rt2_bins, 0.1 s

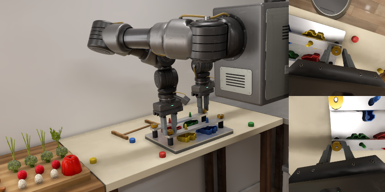R 480 -91 918, 0 1 -100, -21 98 1, 36. L 370 186 917, 0 -1 -100, -5 100 0, 36. Base. Camera -558 850 1347, 83 -50 -24, -53 -84 -8

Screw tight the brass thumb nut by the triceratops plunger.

0 128 128 128 128 128 128 157 128 128 128 128 128 128 172 128 128 128
